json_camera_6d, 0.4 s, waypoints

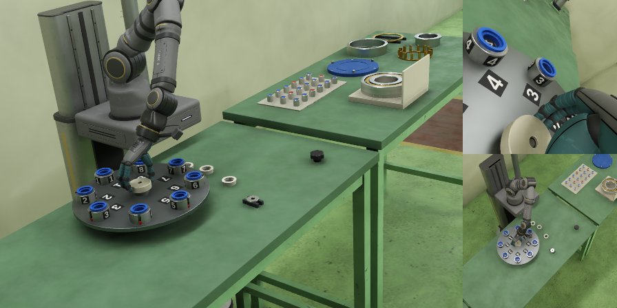R -238 75 1615, 9 91 41, -80 31 -51, 51, tips 12 6 105, 20 70 105, 5 70 105. Base. Camera 783, -9 -91 -41
{"arm": {"position": [-0.238, 0.075, 1.615], "rotation": [0.589, 0.279, -0.759, -0.803, 0.309, -0.509], "gripper": 0.051, "thumb": [0.012, 0.006, 0.105], "index": [0.020, 0.070, 0.105], "middle": [0.005, 0.070, 0.105]}, "base": [0.000, 0.000, 0.000]}

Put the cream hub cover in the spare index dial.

{"arm": {"position": [-0.236, 0.088, 1.621], "rotation": [0.589, 0.278, -0.759, -0.803, 0.309, -0.510], "gripper": 0.037, "thumb": [0.015, 0.026, 0.103], "index": [0.019, 0.060, 0.105], "middle": [0.005, 0.059, 0.103]}, "base": [0.000, 0.000, 0.000]}
